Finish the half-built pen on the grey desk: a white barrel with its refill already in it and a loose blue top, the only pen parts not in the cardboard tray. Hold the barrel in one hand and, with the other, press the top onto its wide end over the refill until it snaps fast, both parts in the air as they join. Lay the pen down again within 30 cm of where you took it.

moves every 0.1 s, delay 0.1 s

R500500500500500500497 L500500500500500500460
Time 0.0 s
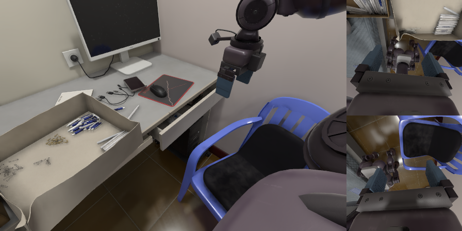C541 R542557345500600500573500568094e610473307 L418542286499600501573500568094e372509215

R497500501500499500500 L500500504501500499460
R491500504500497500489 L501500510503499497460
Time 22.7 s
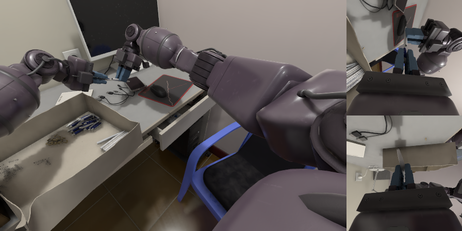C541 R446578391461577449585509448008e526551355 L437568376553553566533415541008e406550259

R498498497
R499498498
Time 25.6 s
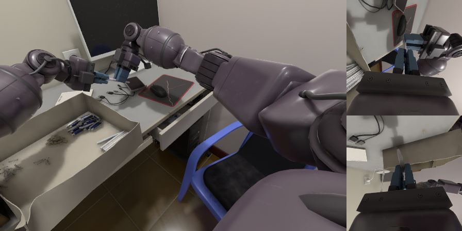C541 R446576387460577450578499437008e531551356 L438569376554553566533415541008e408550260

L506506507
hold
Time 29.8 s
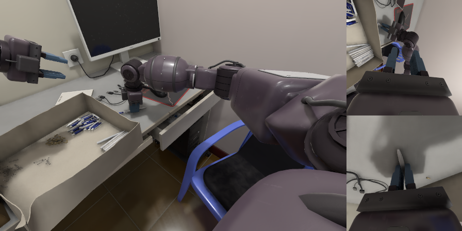C541 R457609382487599495535500406008e544559355 L421549355553553566533415542033e386544241

R500500500500500500520
hold
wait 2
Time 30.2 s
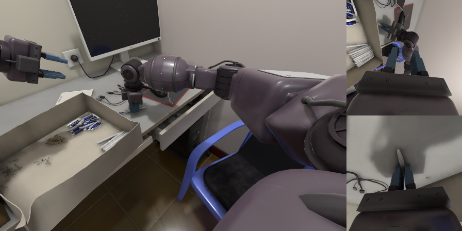C541 R457609382487599495535500406018e544559355 L421549355553553566533415542033e386544241

hold
hold
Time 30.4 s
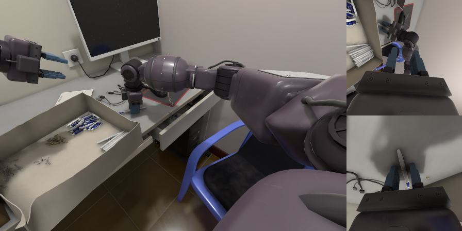C541 R457609382487599495535500406028e544559355 L421549355553553566533415542033e386544241

R500498500
R500493500
R500485500
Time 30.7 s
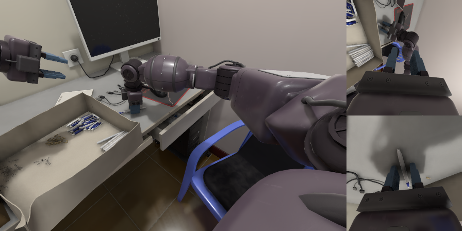C541 R457608382487599495535500406028e544558355 L421549355553553566533415542033e386544241

R501475501
R501465502500500500510
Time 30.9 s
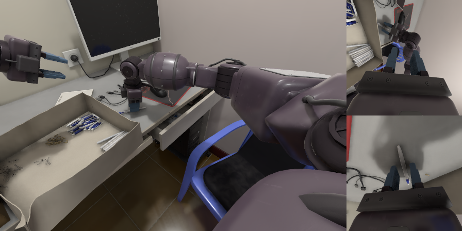C541 R457604382487599495535500406028e545557355 L421549355553553566533415542033e386544241

R501456504
R501455504500500500523
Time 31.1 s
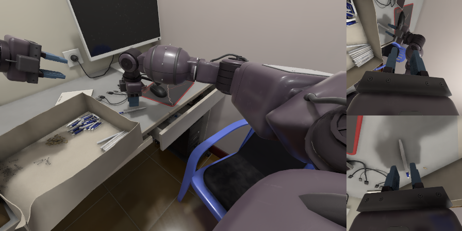C541 R457595382487599495535500406032e545553356 L421549355553553566533415542033e386544241

R502460505
R502471505500500500510
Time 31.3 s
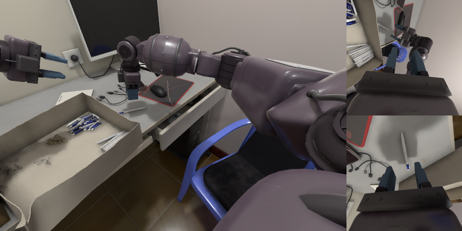C541 R457586383487599496535501406051e545549357 L421549355553553566533415542033e386544241

R502481504e500488502
R501490503
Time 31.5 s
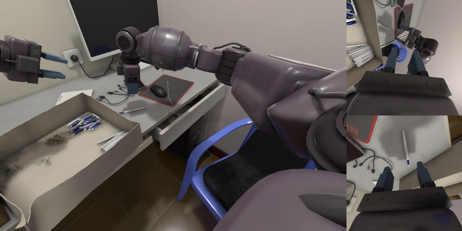C541 R458582384487599495535500406057e545547358 L421549355553553566533415542033e386544241

hold
R500500500
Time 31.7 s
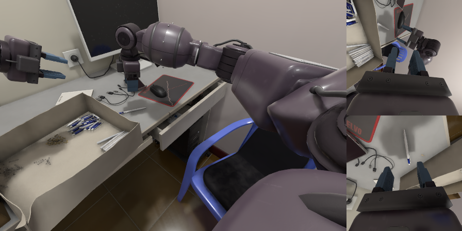C541 R458581385487599496535501406057e545546358 L421549355553553566533415541033e386544241

hold
hold
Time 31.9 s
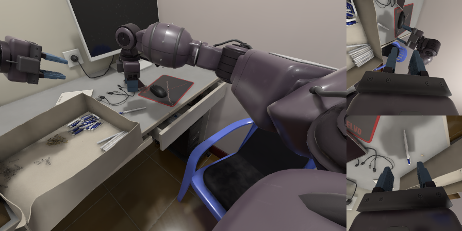C542 R458581385487599495535500406057e545546358 L421550355553553566533415542033e386544241

hold
hold
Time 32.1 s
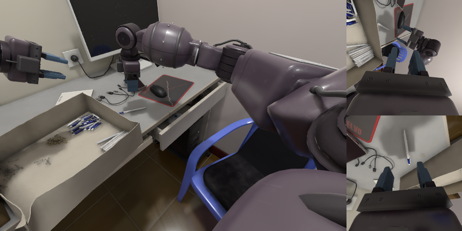C541 R458581385487599496535501406057e545546358 L421549355553553566533415542033e386544241

hold
hold
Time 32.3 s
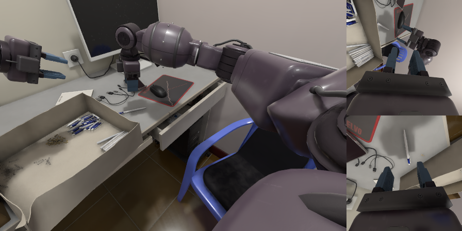C541 R458581385487599495535501406057e545546358 L421550355553553566533415542033e386544241

hold
hold
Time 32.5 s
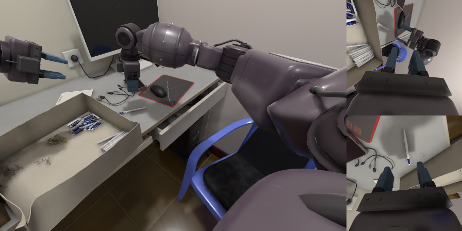C541 R458581385487599496535501406057e545546358 L421549355553553566533415542033e386544241

hold
hold
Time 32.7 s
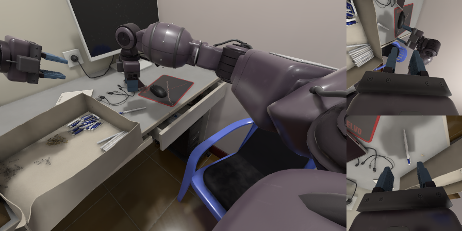C541 R458581385487599496535501406057e545546358 L421549355553553566533415542033e386544241

hold
hold
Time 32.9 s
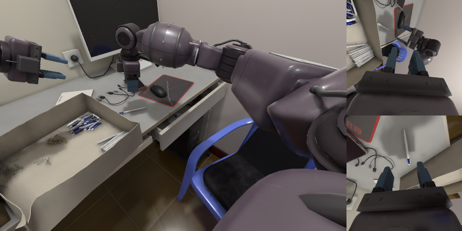C541 R458581385487599496535501406057e545546358 L421549355553553566533415542033e386544241

hold
hold
